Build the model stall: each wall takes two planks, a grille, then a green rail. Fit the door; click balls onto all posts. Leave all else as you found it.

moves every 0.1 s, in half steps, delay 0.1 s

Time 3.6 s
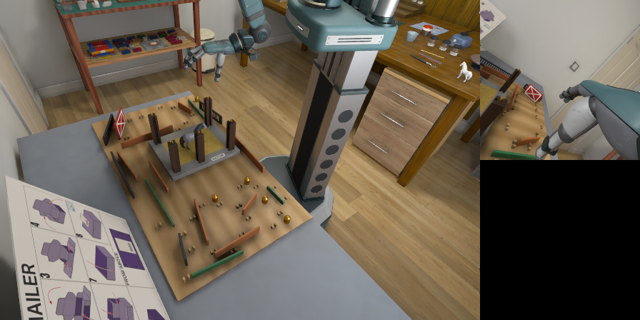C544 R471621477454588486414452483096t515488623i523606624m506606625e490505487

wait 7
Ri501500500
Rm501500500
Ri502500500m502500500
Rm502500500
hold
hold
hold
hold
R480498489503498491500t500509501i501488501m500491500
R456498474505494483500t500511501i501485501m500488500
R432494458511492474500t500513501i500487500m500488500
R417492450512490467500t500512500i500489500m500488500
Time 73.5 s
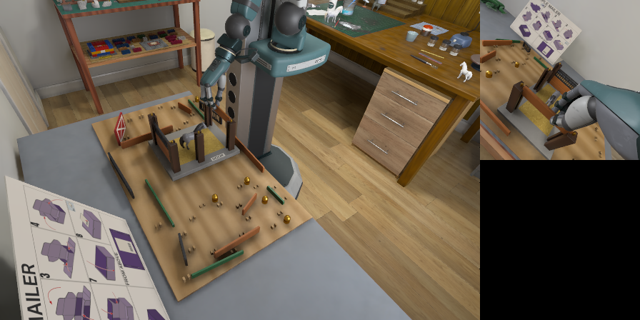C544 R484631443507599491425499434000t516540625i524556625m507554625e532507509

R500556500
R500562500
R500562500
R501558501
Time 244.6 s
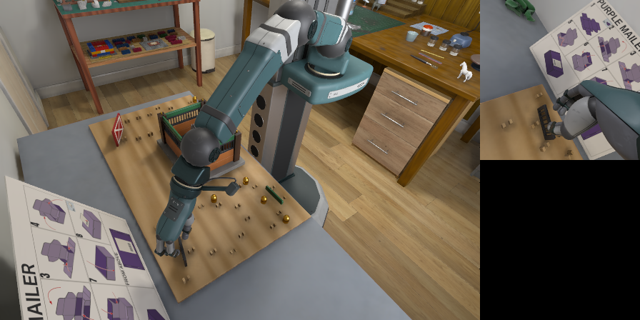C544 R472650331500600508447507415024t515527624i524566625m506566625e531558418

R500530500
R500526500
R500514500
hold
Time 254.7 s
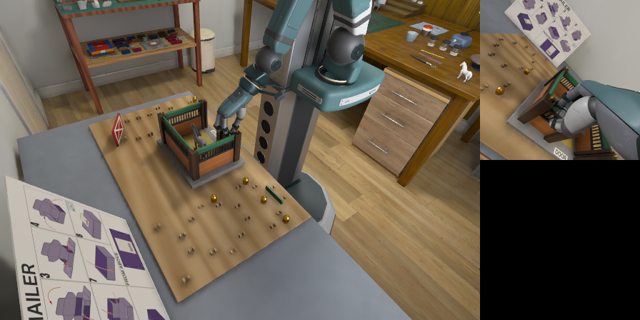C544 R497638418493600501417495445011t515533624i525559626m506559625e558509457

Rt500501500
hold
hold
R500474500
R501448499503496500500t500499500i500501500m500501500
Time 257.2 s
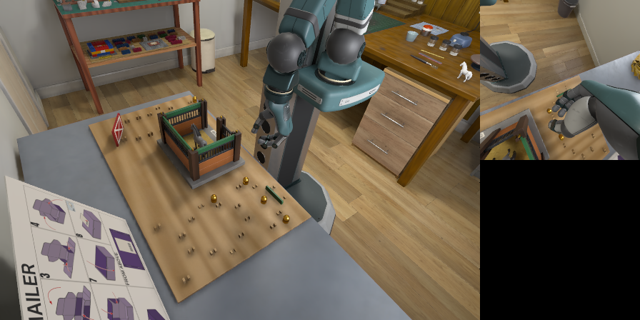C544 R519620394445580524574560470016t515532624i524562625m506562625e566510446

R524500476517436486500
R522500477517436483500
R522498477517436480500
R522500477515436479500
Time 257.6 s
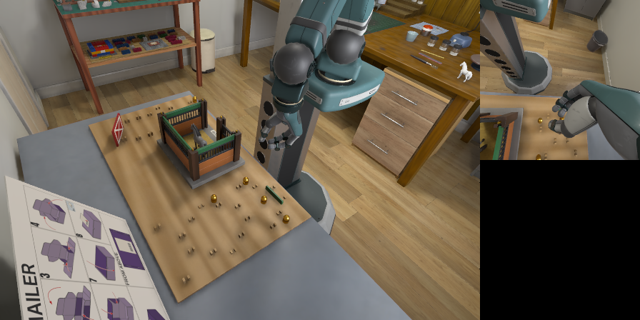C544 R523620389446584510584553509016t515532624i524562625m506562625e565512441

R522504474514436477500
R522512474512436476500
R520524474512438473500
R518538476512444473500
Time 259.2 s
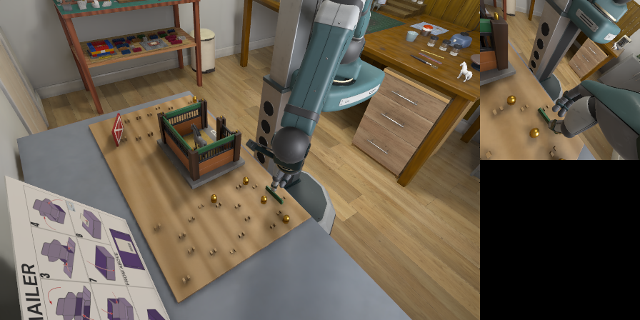C544 R532651378480598492560518578016t515532624i524562625m506562625e557533415

R500534497501504501500
R499530499501502501500
R499526501
R500522500
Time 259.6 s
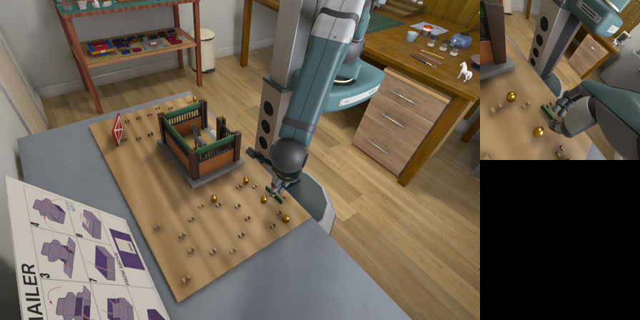C544 R532657378478597494562519577016t515532624i524562625m506562625e555536412

R500514500
hold
hold
Rt500504500i500495500m500496500
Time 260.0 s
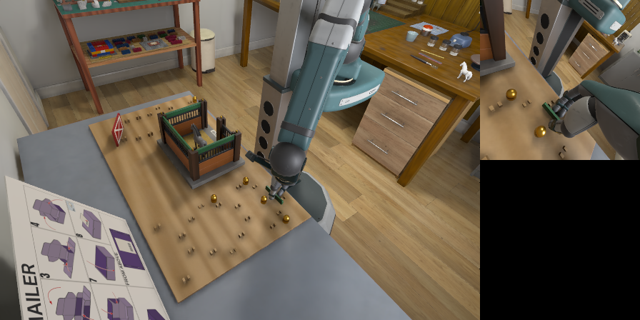C544 R532660378478597494562519577016t515532624i524562625m506562625e555538411

hold
Rt500504500i500495500m500496500
Rt500504500i500494500m500495500
Rt500504500i500495500
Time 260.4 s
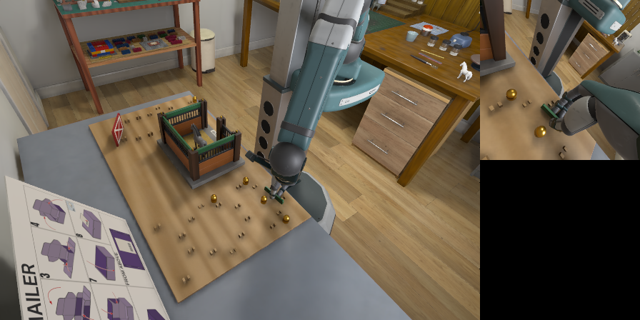C544 R532660378478597493562519577007t515535624i524557626m506558625e555538411

Rt500504500i500494500m500495500
Rt500499500i500499499m500495500
Rt500504498i499497498m500499499
Rt501511497i498495498m500497498
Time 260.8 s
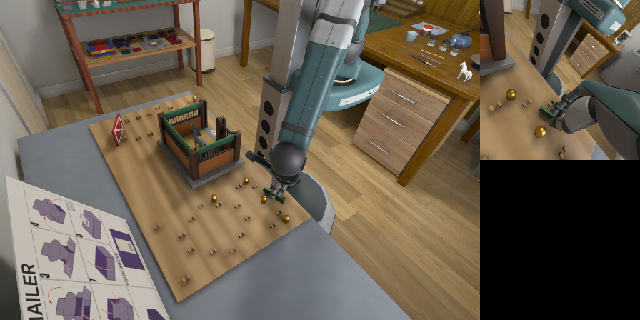C544 R532660378478597494562519577003t515535625i524553625m507553626e555538411

Rt502517494i498493498m499496497
hold
Ri498492497m499493497
hold
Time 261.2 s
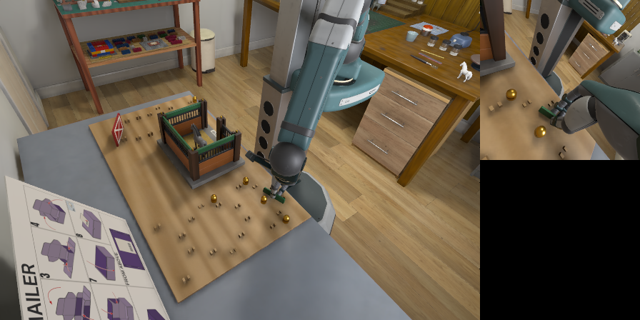C544 R532660378478597494562519577001t515538624i524554626m506555625e555538411

Rm500493496
hold
R500496500t502516494i498490496m499492496
R500474500t502519492i498489495m499491495
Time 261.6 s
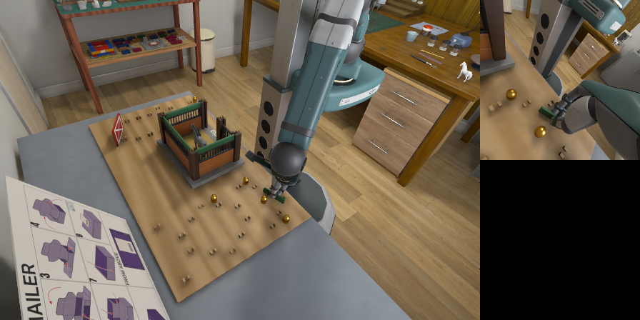C544 R532659378478597494562519577001t515538624i524553626m506554625e555538411

R499448501500504503500t502520492m499490495
R497432503497518511500
R496432507493536521500i497490496
R493448510490550527500
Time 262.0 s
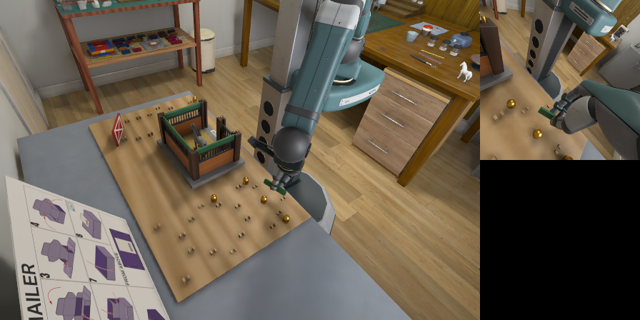C544 R532649378473596494567523571000t515538624i525552625m506554625e557532415

R490464510490560530500
R489474509488566530500
R489476509486566528500
R487476510485566524500
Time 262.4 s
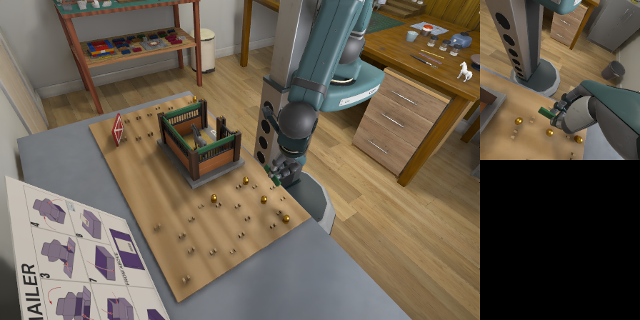C544 R529641381452588503583544534000t515538624i525553625m506554625e560524423

R487476510485568521500
R486476509485568519500
R486476509483568517500
R485476507480568514500
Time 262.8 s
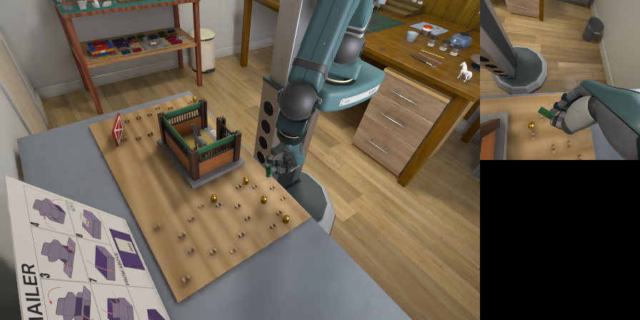C544 R526636383445581520581558488000t515538624i525553625m506554625e562518430

R485474507479568513500
R483474509479568510500
R483476509479570507500
R483476509477570506500
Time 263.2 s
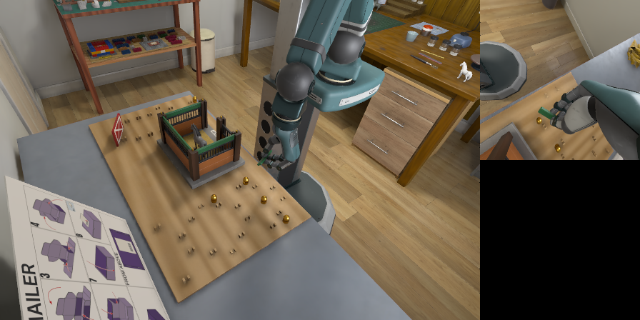C544 R523630386453581536554558439000t515538624i525553625m506554625e564513439

R482474510476568504500
R483474511475568503500t504520492
R483474511475566500500
R483476511475564500500
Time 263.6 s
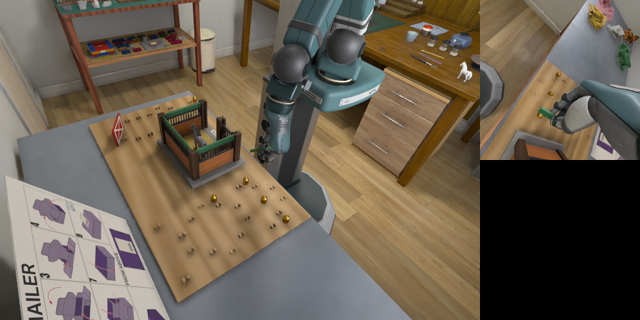C544 R520625388468586540520547414000t515538624i525553625m506554625e566510445

R483476511473560499500
R486480511479548499500
R489486509484534499500
R494494503492518500500
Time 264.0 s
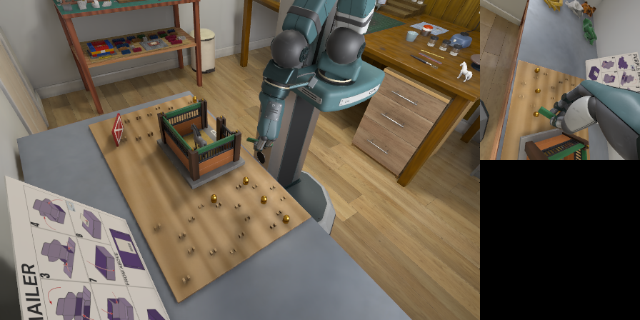C544 R518621390483592534485532407000t515538624i525553625m506554625e569507453

R499498501497506500500
R499500501
hold
R500500500500500500500
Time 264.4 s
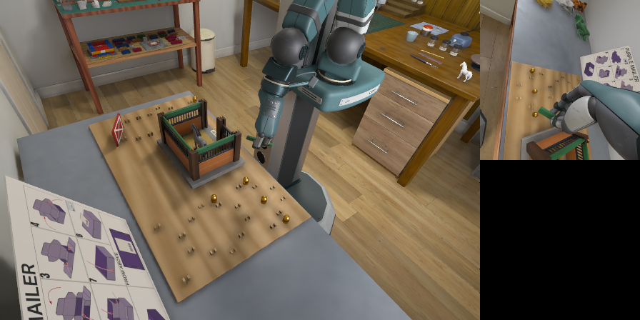C544 R517621390485593533480530407000t515538624i525553625m506554625e570507454

R500500500
B496500500
B484500500
B467500500
B454500500
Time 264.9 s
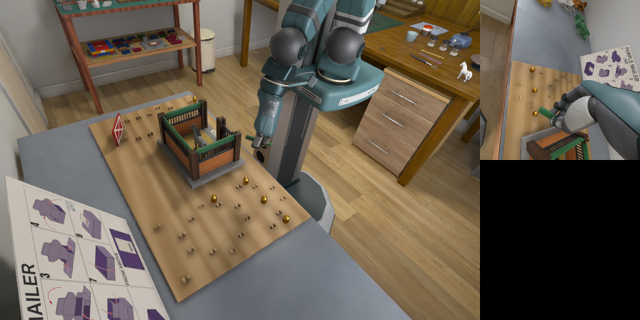C544 R516621391485593533480530407000t515538624i525553625m506554625e569507456

B449500500
B453500500
B464500500
B481500500
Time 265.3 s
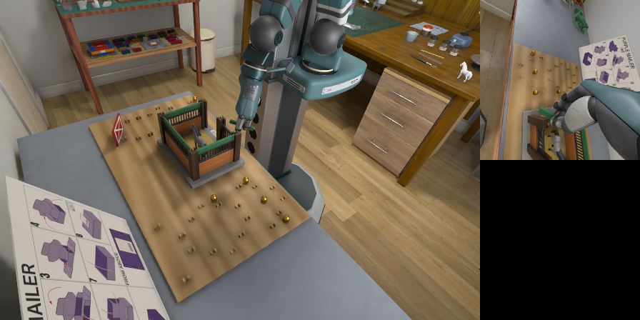C544 R503621410486593533480530407000t515538624i525553625m506554625e555507475

hold
hold
Ri496489495
hold
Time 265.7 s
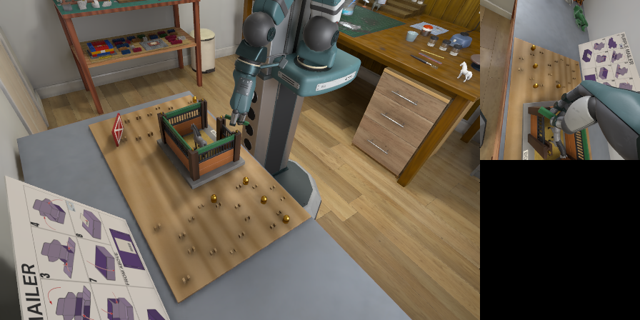C544 R502621412485593533480530407000t515538624i525553625m506554625e555507476

hold
hold
R497486503497508500500
R494474506490518499500
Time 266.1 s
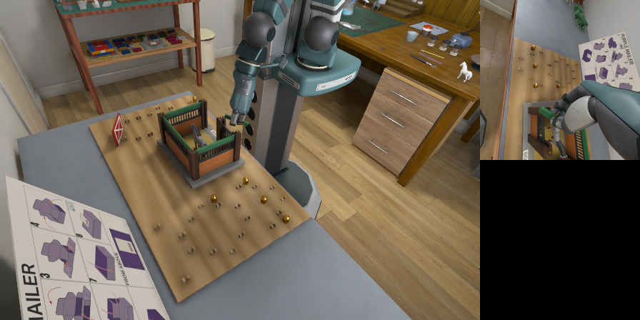C544 R502621412485593533480530407000t515538624i523553625m506554625e555507476

R490478510483532497500
R487490516477544497500
R485498519473550496500
R483500520469552495500
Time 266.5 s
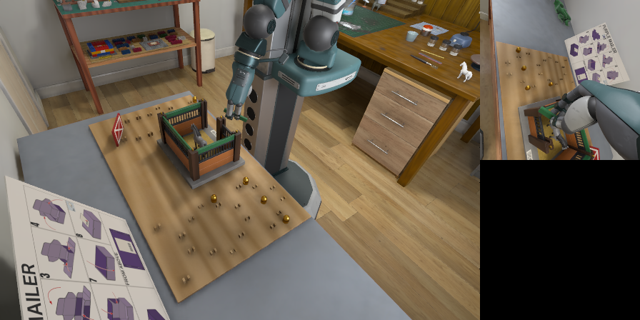C544 R501617413493597525460520410000t515538624i523553625m506554625e557505480

R483502520467554493500
R482504521467552493500
R483508520467548493500
R486514520470542493500
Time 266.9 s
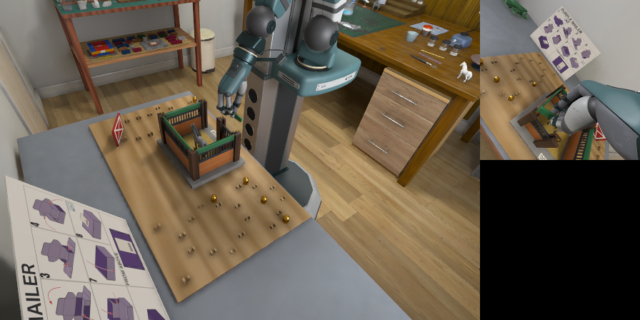C544 R498617417503600503430504429000t515538624i523553625m506554625e560504485

R490528516479528496500
R494538509490514499500
R497528503496506499500
hold
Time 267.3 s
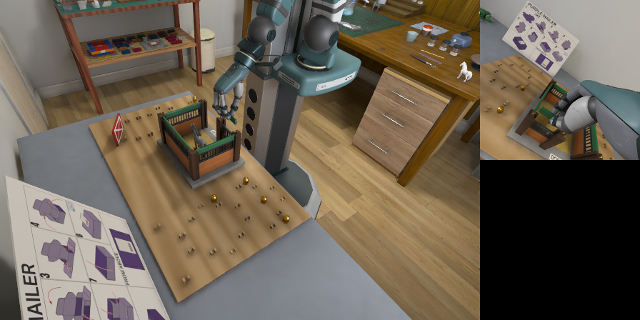C544 R496624419505599486416496446000t515538624i523553625m506554625e557505483

hold
hold
R499510501503494503500
R499520501504492507500
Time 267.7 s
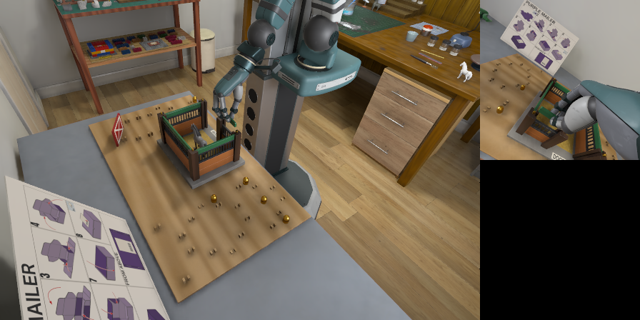C544 R496624419504599485415496447000t515538624i523553625m506554625e556505482

R499522501
R500516500501498501500
R501508499
R501504496
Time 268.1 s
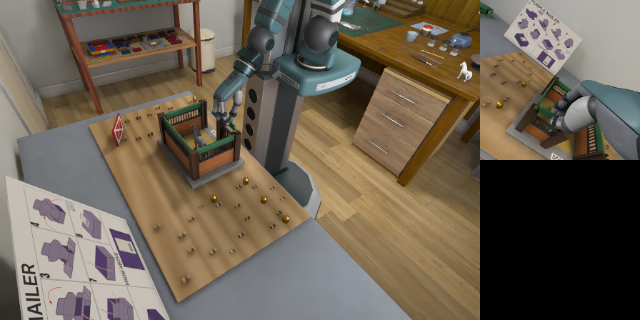C544 R496628419502599487418495444000t515538624i523553625m506554625e554506480

R497502497
R496502501
R499502504t502520492i498490496
R504504504
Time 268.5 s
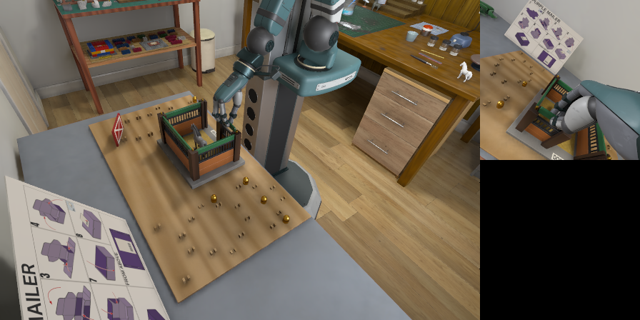C544 R495628419502599488418495444000t515538624i523553625m506554625e553506479

R504504501
R501504496
R500506497
R499506499
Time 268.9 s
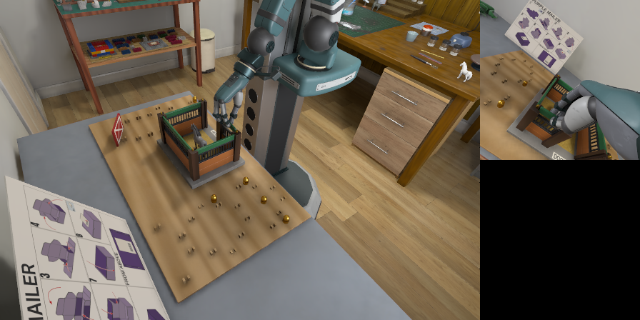C544 R496629419503599487418495443000t515538624i524553625m506554625e553506479

R499504501
hold
hold
R500506500
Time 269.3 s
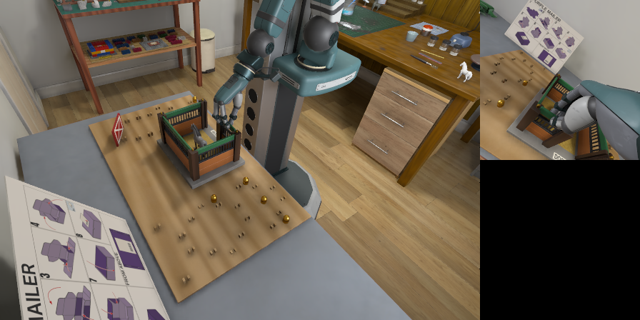C544 R496630419502599487418495444000t515538624i524553625m506554625e552507478

R501510501
R501512501
R500510500t502515495i498492497m499492496
Rt501505499i499497499m500497499
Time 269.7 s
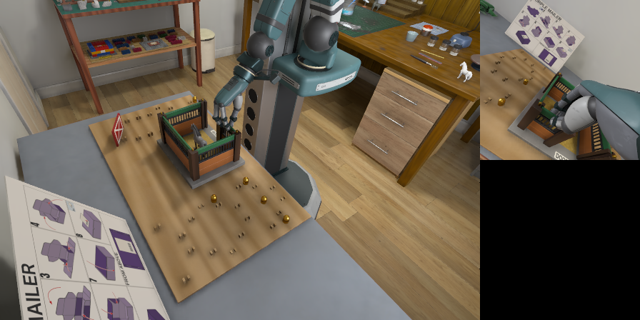C544 R496632419503599487418495444000t515538624i524553625m506554625e551507477

Rt500499500i500501500m500501500
Rt500497500i500503500m500503500
Rt500496499i500506500m500505499
Rt500495500i501509500m500506500
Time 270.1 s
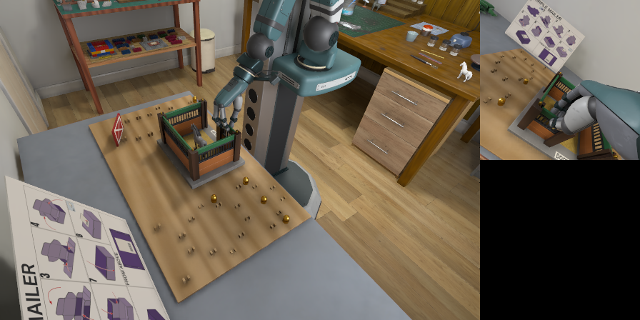C544 R496632419503599487418495444005t515535624i524555626m506556625e550507477

Rt500497500i500506500
Ri500502500
Rt500501500
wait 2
R499474501
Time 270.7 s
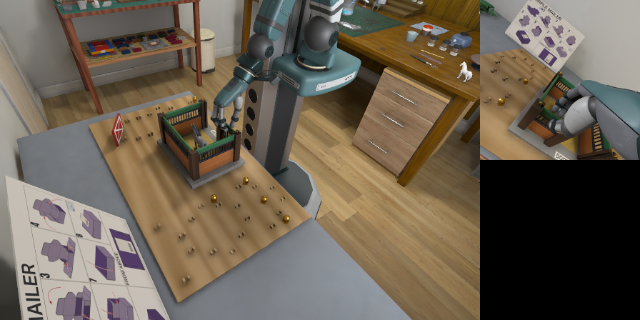C544 R496632419503599487418495444014t515533624i524561626m506561625e550507477

R496446501t500499500i500501500
R476428504500504500500
R451432508503508500500
R414456511506512500500
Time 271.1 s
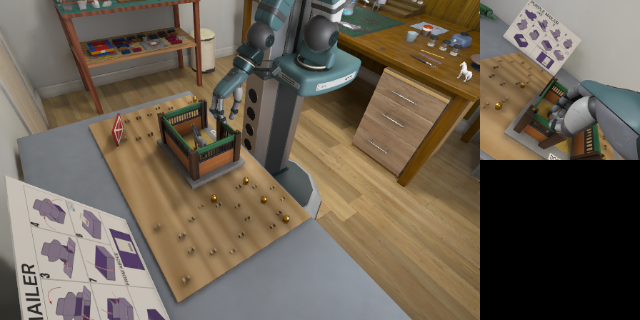C544 R493621420502599488416495445014t515532624i524562626m506561625e557505484

R388484517507516499500
R374504520507516499500
R369510522506516500500
R367512524506514500500
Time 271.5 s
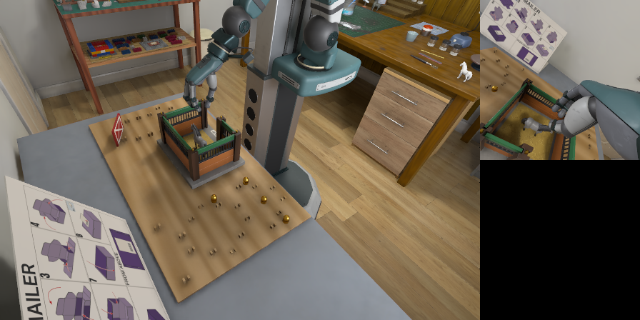C544 R470618423503600492411499454015t515532624i524562626m506561625e545508479

R369512522507512499500
R369512522507510499500
R369512522506510500500
R367512524506508500500
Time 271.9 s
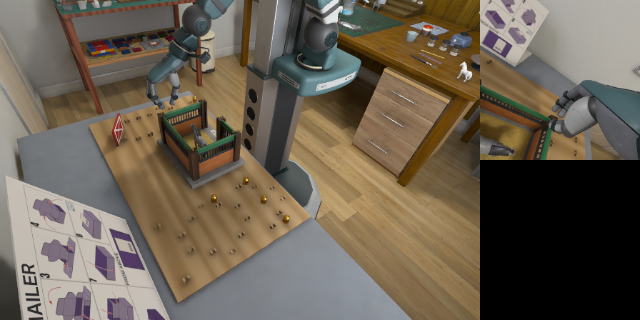C544 R447620427504600496408502461015t515532624i524562626m506561625e533514476

R369512522506506500500
R369514522506506500500
R374520522504506499500
R396540518504504499500
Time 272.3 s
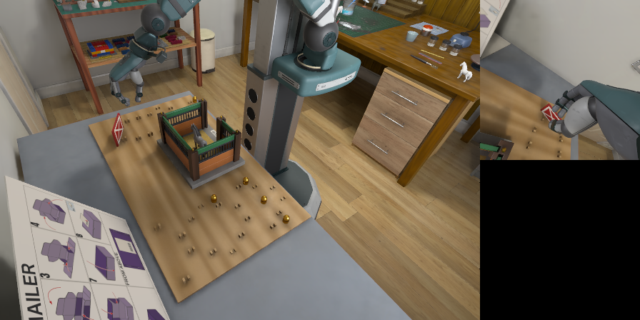C544 R420622431505600500406505466015t515532624i524562626m506561625e515526473

R424562512503502500500
R459568507
R484560504
R496536501
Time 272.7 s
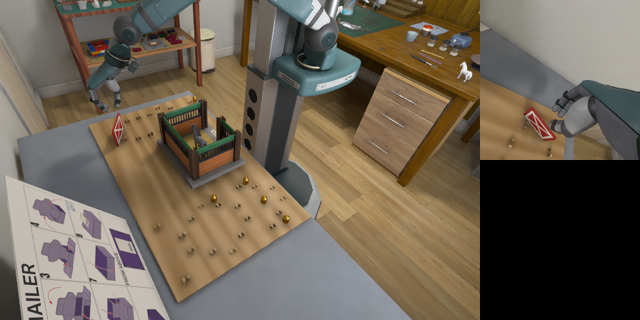C544 R403633434507600502405507468015t515532624i524562626m506561625e502541472

hold
R500502500500500500500
hold
hold
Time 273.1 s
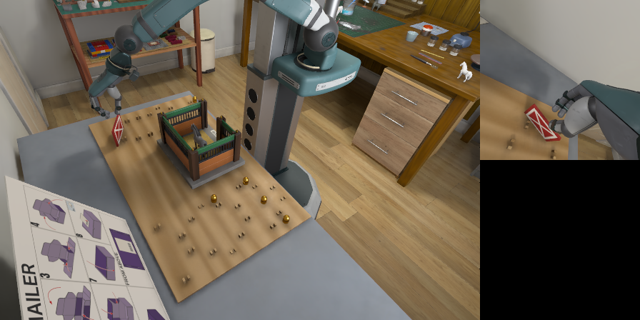C544 R403637435507600502405507468015t515532624i524562626m506561625e501544471

R500522500
R500542500
R501556501
R503556500
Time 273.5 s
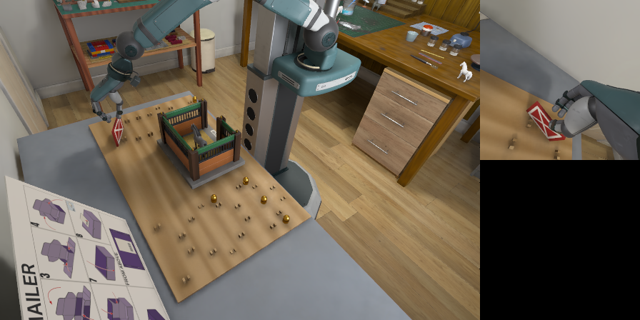C544 R403643435507600502405507468015t515532624i524562626m506561625e500546471

R503554500
R500550500
R500542500
R500534500
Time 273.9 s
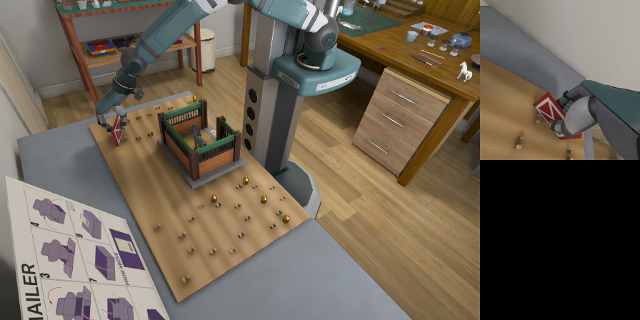C544 R403655435507600502405507468015t515532624i524562626m506561625e496553470

R501520501
hold
R500500500
Rt501504500i500494500m500495500
hold
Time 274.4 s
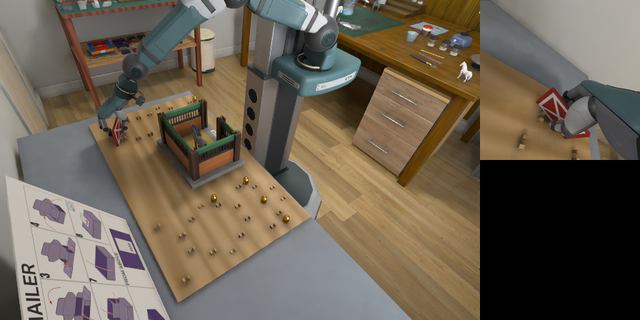C544 R403658435507600502405507468015t515532624i524562626m506561625e496554470

Rt500504500i500494500m500495500
Rt500504500i500494500m500495500
Rt500504500i500494499m500495500
Rt500499500i499499499m500495500
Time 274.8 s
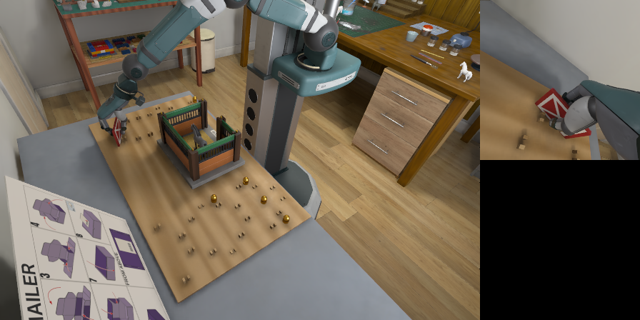C544 R403658435507600502405507468004t515536624i525555626m506555626e495554470

Rt501505498i499496498m500499498
Rt501511496i498495498m500498497
Rt502516495i498493498m500496497
hold
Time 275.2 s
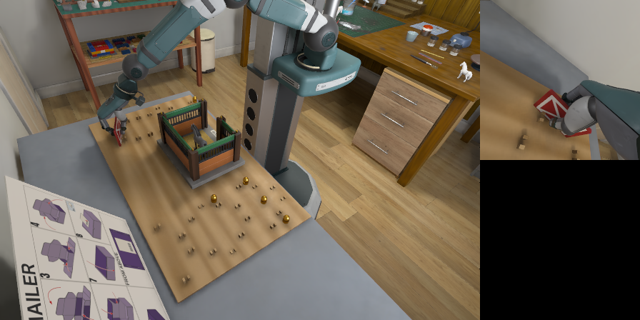C544 R403658435507600502405507468002t515537624i524554625m506554624e495554470

Rt501513496
Ri499492497m499494497
hold
R500496500t502515494i498491496m499493496
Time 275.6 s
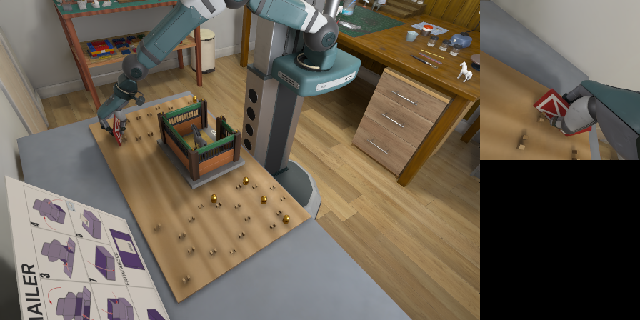C544 R403658435507600502405507468001t515538624i524554626m507554625e495554470

R501476501t502518493i497490496m499492496
R507454499
R531444491499496501500t502518493m500492496
R559448482499494501500
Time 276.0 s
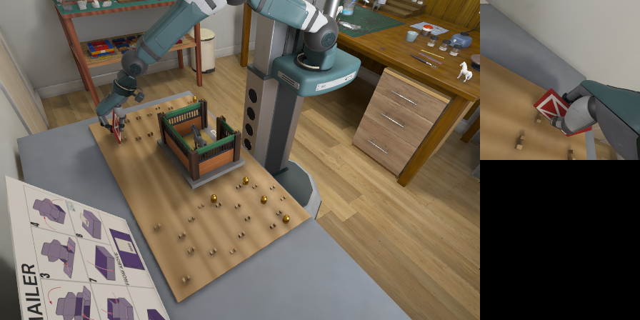C544 R404653435506600502405507468001t515538624i524554626m506554625e497551470

R579458477500492503500
R587472474500490503500
R576484477500490500500
R556490482500494500500
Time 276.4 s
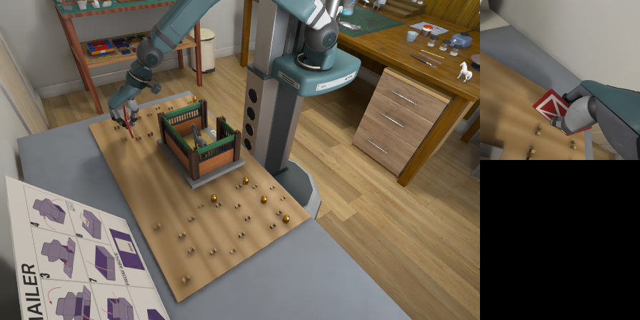C544 R420644430504600502408504462000t515538624i524553625m507554625e508535469

R530494490
hold
hold
hold
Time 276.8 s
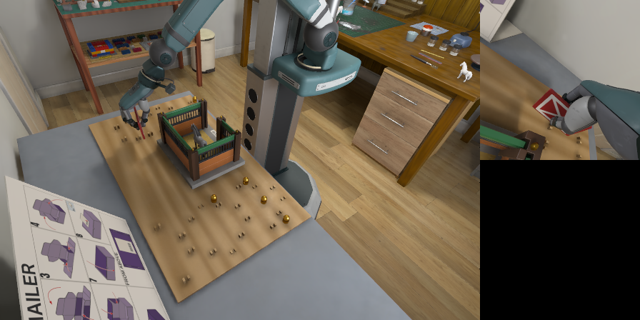C544 R426643428503600502408504460000t515538624i524553625m507554625e511532469

hold
B499500500
B491500500
R500500500 B477500500
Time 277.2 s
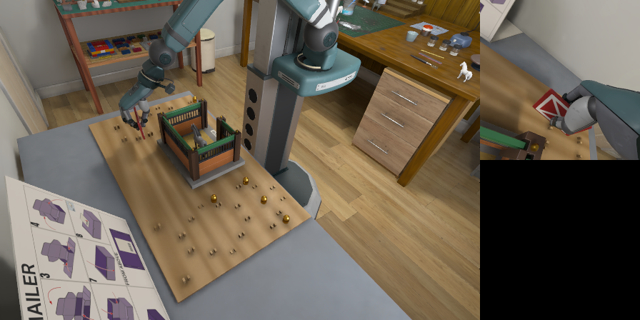C544 R425643428504600502408504460000t515538624i524553625m507554625e510533470

B466500500
B466500500
B479500500
hold
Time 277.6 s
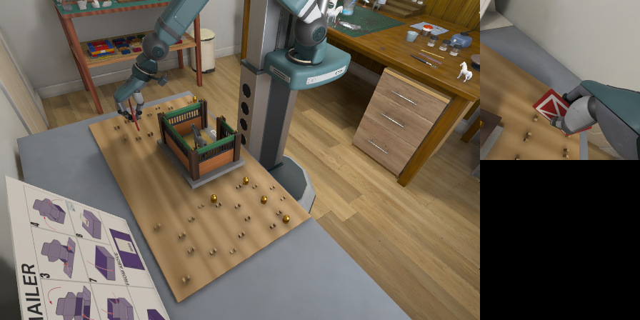C544 R418643439504600501408504460000t515538624i524553625m507554625e503533480

hold
hold
hold
hold
